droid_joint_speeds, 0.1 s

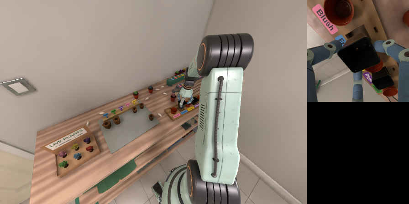R joints 41 27 101 7 46 19, 369 -324 958, 0 0 -100, 45 -90 0, 59, tips 0 -38 146, 32 18 147, -32 18 146. Torso joints 283. Base. Head -33 46. Camera 39 166 1535, 58 -38 -72, -55 -84 0

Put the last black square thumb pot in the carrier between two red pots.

[0.02, 0.14, 0.04, 0.09, -0.17, -0.09, 0.69, 0.000, 0.000, 0.000, 0.000, 0.000, 0.000, 0.000, 0.000, 0.000, 0.000, 0.000, 0.000, 0.00, 0.00, 0.00]
